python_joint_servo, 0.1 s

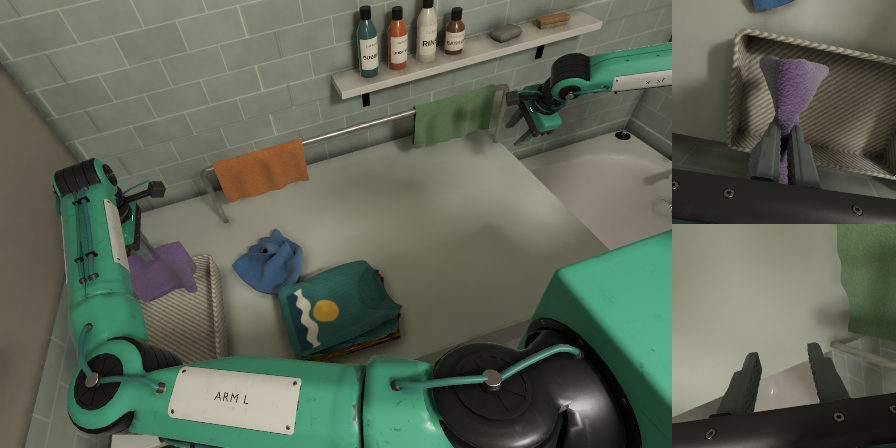R joints 100 47 -110 100 -105 57 -29, 688 -237 184, 43 9 -90, 90 -5 42, 44. L joints 77 67 -65 61 80 -96 82, 616 681 227, 5 -1 -100, -100 0 -5, 8. Torso joints 696. Base. Camera 4 368 820, 66 -10 -74, -29 -95 -13
right.servo_j([1.748, 0.813, -1.923, 1.746, -1.828, 0.994, -0.502])
right.gripper.move(0.044)
left.servo_j([1.345, 1.168, -1.134, 1.059, 1.395, -1.674, 1.430])
left.gripper.move(0.008)
torso.move(0.696)
base.move(0.000, 0.000, 0.000)

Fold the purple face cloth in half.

left.servo_j([1.279, 1.209, -1.104, 1.089, 1.418, -1.513, 1.416])
left.gripper.move(0.005)
